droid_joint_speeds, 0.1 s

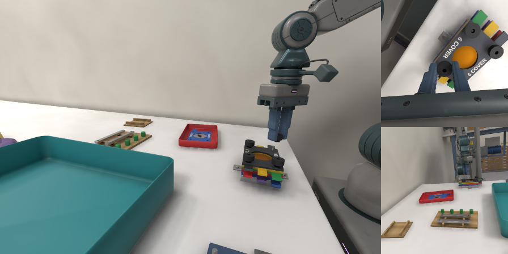R joints -8 -12 3 131 1 62 -122, 333 56 95, -1 0 -100, 75 67 -1, 24. Torso joints 375. Base. Camera 416 521 231, 28 -92 -28, -96 -29 2

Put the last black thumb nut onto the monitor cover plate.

[-0.23, 0.02, -0.30, 0.08, -0.08, -0.11, -1.80, 0.87, 0.000, 0.000, 0.000, 0.00]
